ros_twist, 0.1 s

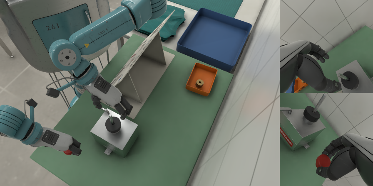R 498 -165 140, 0 0 -100, 69 72 0, 31, tips 15 25 124, 23 71 125, 6 71 125. L 499 9 260, 1 0 -100, -76 -65 -1, 67, tips 16 -5 124, 24 -87 125, 6 -87 125. Base. Camera 798 -51 840, -46 24 -85, 48 88 -1

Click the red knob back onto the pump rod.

right_twist: {linear: {x: 0.001, y: 0.002, z: 0.229}, angular: {x: 0.00, y: -0.01, z: 0.33}}
right_gripper: {position: 0.016}
right_thumb: {thumb_x: 0.000, thumb_y: 0.000, thumb_z: 0.000}
right_index: {index_x: 0.000, index_y: 0.000, index_z: 0.000}
right_middle: {middle_x: 0.000, middle_y: 0.000, middle_z: 0.000}
left_twist: {linear: {x: 0.080, y: 0.101, z: 0.053}, angular: {x: 0.00, y: 0.03, z: -0.61}}
left_gripper: {position: 0.066}
left_thumb: {thumb_x: 0.000, thumb_y: 0.000, thumb_z: 0.000}
left_index: {index_x: 0.000, index_y: 0.000, index_z: 0.000}
left_middle: {middle_x: 0.000, middle_y: 0.000, middle_z: 0.000}
cmd_vel: {linear: {x: 0.000, y: 0.000}, angular: {z: 0.00}}
